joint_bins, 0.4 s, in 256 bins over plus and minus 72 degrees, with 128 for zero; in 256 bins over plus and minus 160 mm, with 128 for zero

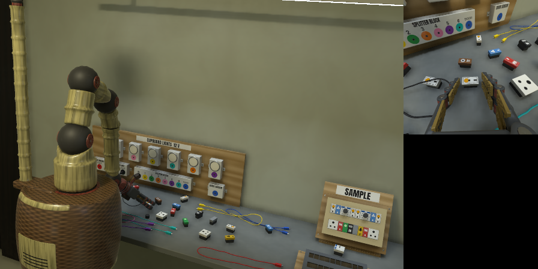R joints -10 18 90 65 -139 44 -5, 573 -33 39, 67 -35 -65, -46 -89 0, 58. Torso joints 435. Base. Camera -1093 -902 968, 91 32 -27, 35 -93 8

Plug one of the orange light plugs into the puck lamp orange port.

127 126 129 130 129 128 128 113 128 128 128 128
